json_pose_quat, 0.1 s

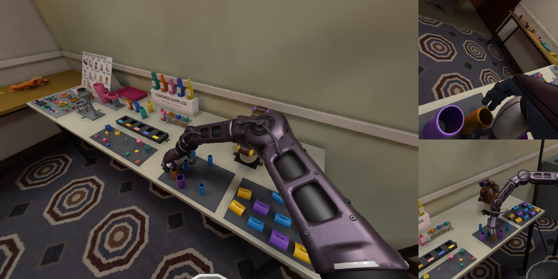R 517 142 824, 0 0 -100, 1 100 0, 35, tips 12 16 104, 20 63 105, 5 63 105, -8 34 55, -18 33 50. Base. Head 0 42. Camera 135 -1 1337, 74 -1 -67, -1 -100 0
{"arm": {"position": [0.517, 0.142, 0.824], "rotation": [0.000, 0.004, 1.000, 0.000], "gripper": 0.035, "thumb": [0.012, 0.016, 0.104], "index": [0.020, 0.063, 0.105], "middle": [0.005, 0.063, 0.105], "ring": [-0.008, 0.034, 0.055], "little": [-0.018, 0.033, 0.050]}, "base": [0.000, 0.000, 0.000], "head": [-0.008, 0.733]}

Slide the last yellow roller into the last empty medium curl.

{"arm": {"position": [0.517, 0.142, 0.825], "gripper": 0.025, "thumb": [0.013, 0.021, 0.104], "index": [0.020, 0.059, 0.105], "middle": [0.005, 0.059, 0.105]}}
